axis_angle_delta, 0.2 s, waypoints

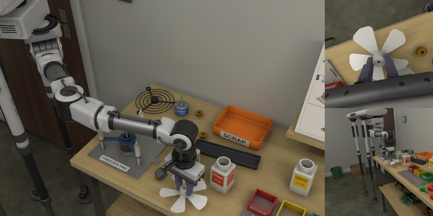R 790 -401 65, 0 -1 -100, -87 49 0, 27. Base. Camera 883 -1124 998, -15 75 -64, 99 16 -5

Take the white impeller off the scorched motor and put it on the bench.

position: 0.0 0.0 -2.8; rotation: -0.41 -0.91 0.00 0.1; gripper: 0.0
base: 0.0 0.0 0.0
